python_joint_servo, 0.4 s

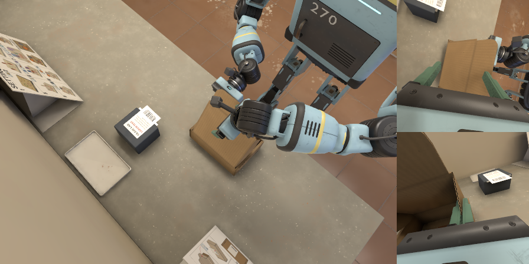R joints 16 20 -41 110 -49 -49 70, 491 -136 119, 98 0 -20, -1 -100 -5, 2. L joints 90 11 -75 69 95 -81 -30, 518 -35 241, -12 -42 -90, -99 -5 16, 98. Torso joints 498. Base. Camera 847 171 1039, -28 -28 -92, -72 69 1
right.servo_j([0.273, 0.347, -0.713, 1.918, -0.854, -0.850, 1.224])
right.gripper.move(0.002)
left.servo_j([1.576, 0.197, -1.312, 1.213, 1.650, -1.408, -0.518])
left.gripper.move(0.098)
torso.move(0.498)
base.move(0.000, 0.000, 0.000)

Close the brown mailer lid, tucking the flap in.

right.servo_j([0.273, 0.346, -0.712, 1.917, -0.848, -0.850, 1.224])
right.gripper.move(0.000)
left.servo_j([1.493, 0.182, -1.336, 1.158, 1.726, -1.415, -0.535])
